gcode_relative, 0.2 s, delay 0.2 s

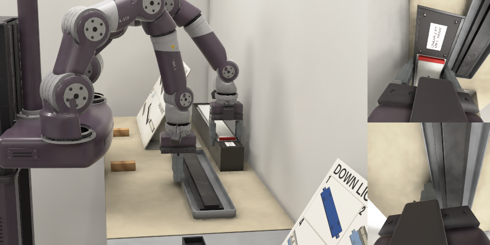R 332 -34 874, -1 -1 -100, 100 8 -1, 0. L 490 177 911, 0 -1 -100, -100 -8 0, 70. Base. Camera 266 -1568 1430, 5 97 -25, 100 -5 1

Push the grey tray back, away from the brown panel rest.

T2 G91 G1 X0.0 Y0.0 Z0.0 A0.0 B0.0 C0.0 S60.0
